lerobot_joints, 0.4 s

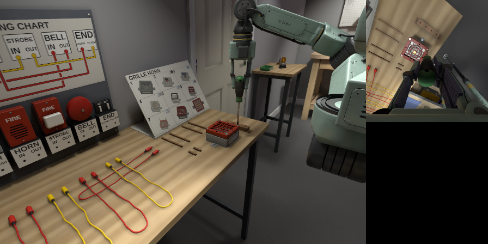R joints 77 112 -60 104 -59 111 85, 606 -129 236, 0 0 -100, -72 -70 0, 31. Torso joints 614. Base. Camera 130 483 449, 73 -52 -44, -60 -80 -6
{"j1.pos": 76.8, "j2.pos": 111.9, "j3.pos": -59.8, "j4.pos": 103.8, "j5.pos": -59.4, "j6.pos": 111.4, "j7.pos": 84.7, "grip.pos": 26, "t1.pos": 614.5, "forward.pos": 0.0, "left.pos": 0.0, "turn_left.pos": 0.0}

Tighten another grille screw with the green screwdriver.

{"j1.pos": 76.2, "j2.pos": 111.0, "j3.pos": -59.0, "j4.pos": 104.2, "j5.pos": -59.8, "j6.pos": 112.2, "j7.pos": 30.9, "grip.pos": 18, "t1.pos": 614.2, "forward.pos": -0.1, "left.pos": 0.0, "turn_left.pos": 0.0}
